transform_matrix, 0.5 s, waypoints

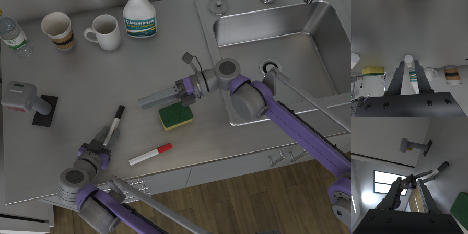R 539 310 147, -9 98 -16, 17 -14 -97, 45. L 525 425 16, 71 -39 -59, 48 88 0, 27. Camera 191 316 945, 34 -9 -93, -21 -98 2
right matrix: 0.981 0.172 -0.090 0.539 0.115 -0.141 0.983 0.310 0.157 -0.975 -0.159 0.147; gripper: 0.045
left matrix: -0.517 0.479 0.709 0.525 0.280 0.878 -0.388 0.425 -0.809 -0.002 -0.588 0.016; gripper: 0.027

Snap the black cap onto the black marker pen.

right matrix: 0.981 0.171 -0.092 0.539 0.116 -0.135 0.984 0.311 0.156 -0.976 -0.153 0.147
left matrix: -0.517 0.479 0.710 0.521 0.279 0.878 -0.389 0.428 -0.809 -0.003 -0.587 0.027; gripper: 0.044
